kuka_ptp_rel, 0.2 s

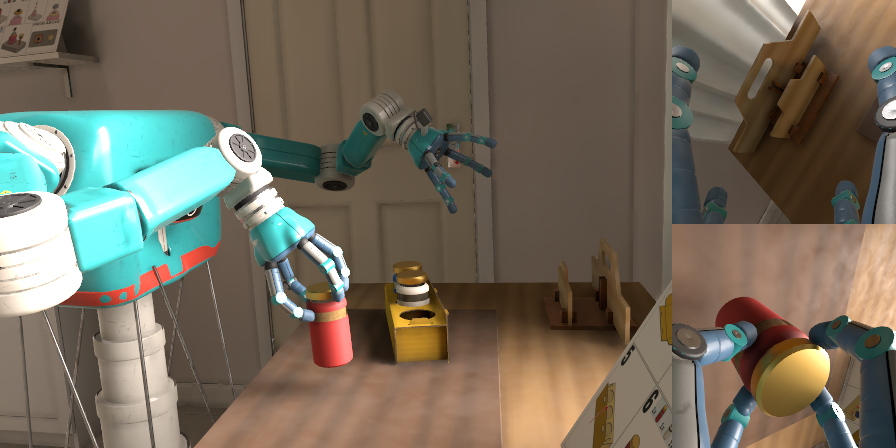R joints 53 63 -44 134 -126 90 -67, 448 -238 138, 53 5 -85, 67 -65 38, 48, tips 0 -32 123, 30 0 122, 0 30 122, -33 0 123. L joints 62 45 -36 103 -134 70 -56, 623 151 245, 75 -33 -58, -41 -91 -1, 126, tips 0 72 123, 72 0 123, 0 -73 123, -68 0 126. Torso joints 367. Base. Camera 659 -994 364, -24 96 -16, 97 23 -7

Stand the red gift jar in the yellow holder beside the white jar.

R: PTP_REL {A1 5.49, A2 -4.95, A3 -1.02, A4 -5.12, A5 2.02, A6 0.95, A7 -3.37}
R: GRIP(34.0)
R: SET_index({index_x 0.4, index_y -1.0, index_z 0.5})
R: SET_middle({middle_x -1.0, middle_y -0.2, middle_z 0.8})
R: SET_ring({ring_x 0.3, ring_y -1.0, ring_z 0.0})
L: PTP_REL {A1 0.05, A2 -0.01, A3 -0.01, A4 0.15, A5 -0.07, A6 0.13, A7 0.12}
L: GRIP(125.6)
